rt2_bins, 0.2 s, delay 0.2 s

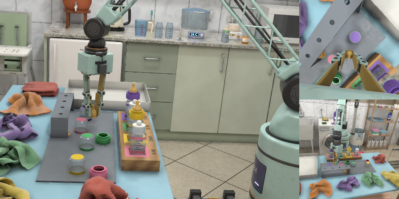R 789 -222 79, 1 0 -100, -83 -56 -1, 32. Base. Camera 732 1453 683, -10 -95 -31, -99 8 8

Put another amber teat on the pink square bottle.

0 115 152 148 128 128 156 211 128 128 128
